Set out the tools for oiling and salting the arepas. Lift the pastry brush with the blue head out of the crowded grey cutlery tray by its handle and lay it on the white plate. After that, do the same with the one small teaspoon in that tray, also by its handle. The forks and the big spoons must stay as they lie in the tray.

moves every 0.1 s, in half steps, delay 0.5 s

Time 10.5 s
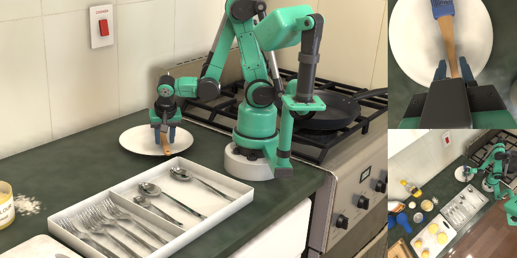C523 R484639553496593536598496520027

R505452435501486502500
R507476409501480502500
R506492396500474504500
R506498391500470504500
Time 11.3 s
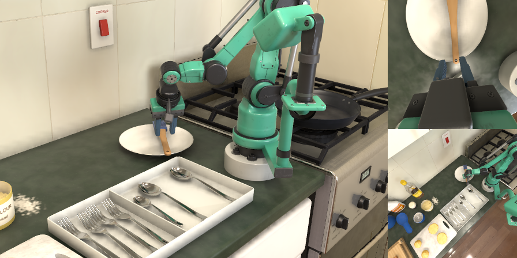C523 R485626536490593535595498532027

R505502390505470504500
R506502387505470504500
R506506396505474504500
R505512403505478504500
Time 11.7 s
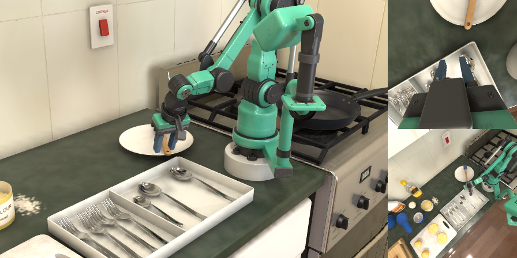C523 R487626512479592534585500553027

R504522420504482503500
R504532450
R502528476
R501514490
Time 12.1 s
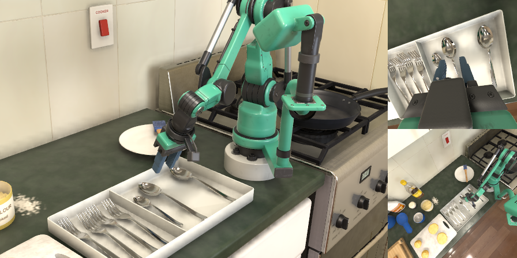C523 R488626488468589531571501570027

hold
hold
R499520498
R498542497500502500500
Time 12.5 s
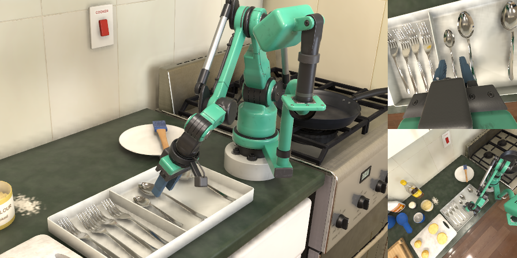C523 R489631474464588530564500577027

R499544498
R500538500
R500528500
R500518500
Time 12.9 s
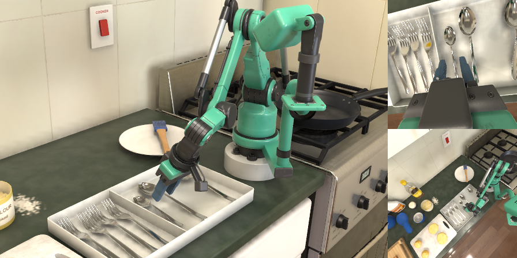C523 R489633473464588530564500577027

hold
R500502500
hold
hold
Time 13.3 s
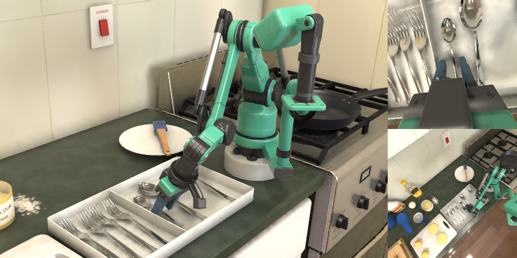C523 R489642473464588530564500577027

R500500500500500500473
hold
hold
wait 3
R499492498
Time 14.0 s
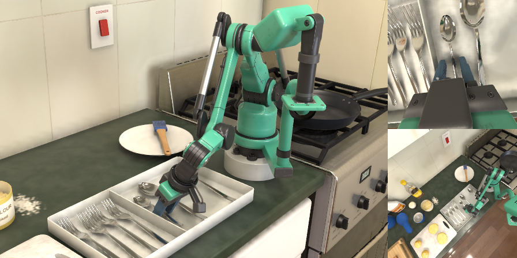C523 R489643473464588530564500577027

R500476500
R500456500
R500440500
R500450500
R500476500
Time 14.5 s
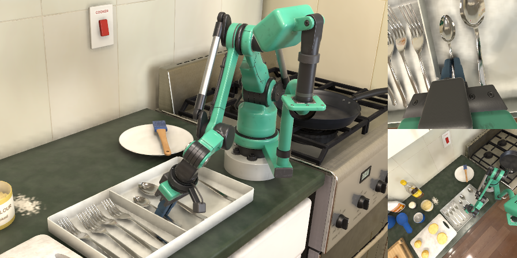C523 R489643473464588530564500577006

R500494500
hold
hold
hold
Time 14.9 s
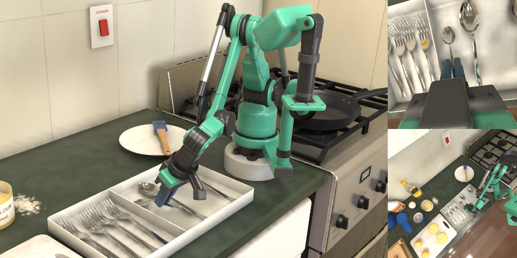C523 R489634473464588530564500577007

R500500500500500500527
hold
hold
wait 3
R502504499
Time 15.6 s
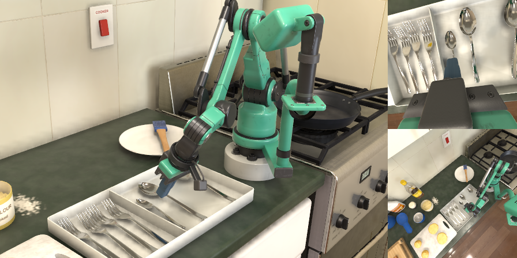C523 R489631473464588530564500577000

R505524497500504500500
R508542498
R505546497500504500500
R503542498
R502530499
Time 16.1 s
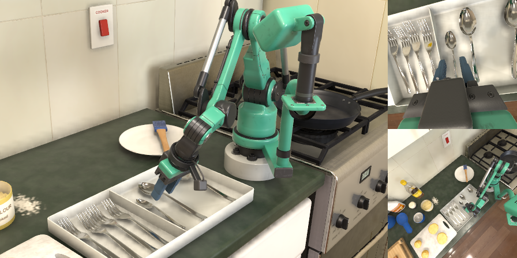C523 R489631473464588530564500577027

R500518500
hold
R500502500
hold
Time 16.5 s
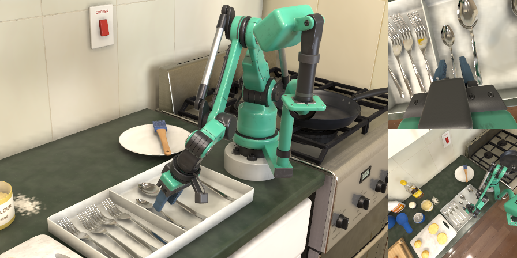C523 R490639472465588531566500575027

hold
R500500500500500500473
hold
hold
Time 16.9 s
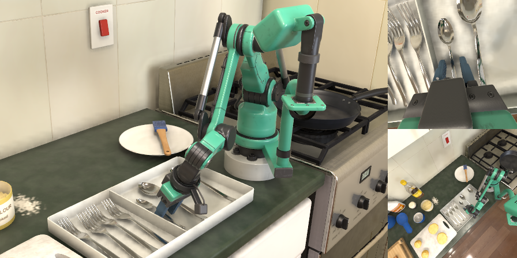C523 R490643472465588531566500575027

hold
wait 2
R500496500
R500482500
R500464500
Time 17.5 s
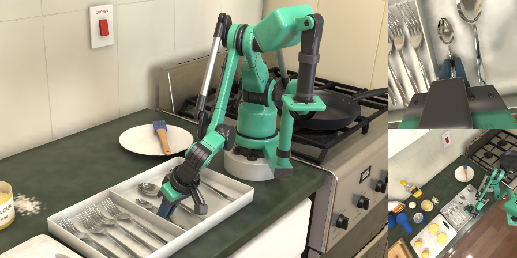C523 R490643472465588531566500575006

R500446500
R500442500
R498464501
R498488501
hold
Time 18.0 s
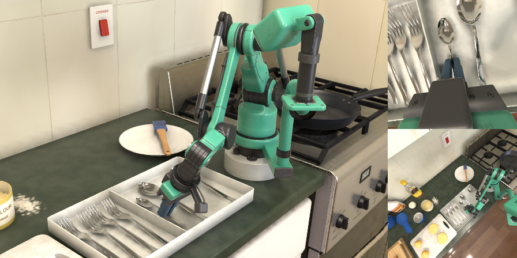C523 R490642472465588531566500575005

hold
R495492524500502500500
R490482551497506499500
R485478575497514499500
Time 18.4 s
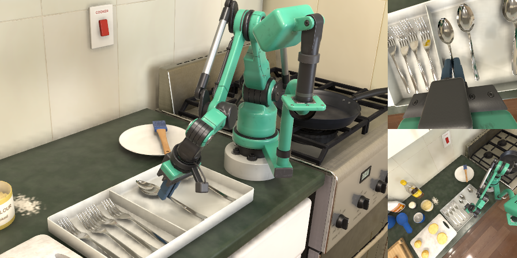C523 R490631472465588531566500575005

R480480591499520498500
R478488604499524498500
R476494609500526500500
R478498608500528500500
